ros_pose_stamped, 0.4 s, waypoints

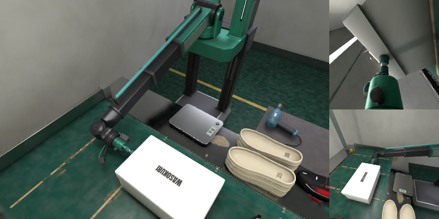R 911 198 880, 0 100 0, -32 0 -95, 0. Camera 1179 543 1547, -56 -42 -71, -60 80 0
pose: {position: {x: 0.9113, y: 0.1976, z: 0.8798}, orientation: {x: -0.697, y: 0.116, z: 0.116, w: 0.698}}
gripper: {position: 0.0000}

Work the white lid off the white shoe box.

pose: {position: {x: 0.9115, y: 0.1972, z: 0.8900}, orientation: {x: -0.699, y: 0.117, z: 0.116, w: 0.696}}
